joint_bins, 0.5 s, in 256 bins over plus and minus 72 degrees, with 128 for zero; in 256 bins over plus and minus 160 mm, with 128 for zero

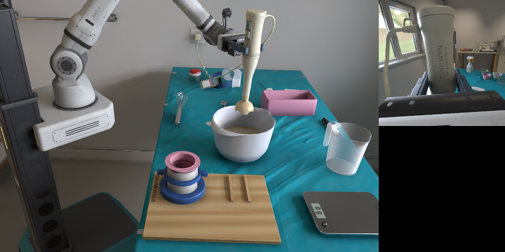R joints 32 31 105 -106 77 -42, 457 -495 391, -21 -98 2, -98 21 0, 52. Torso joints 490. Base. Camera -373 -1160 701, 57 66 -49, 76 -65 2

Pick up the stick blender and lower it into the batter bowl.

128 140 130 126 131 142 96 128 128 128 128
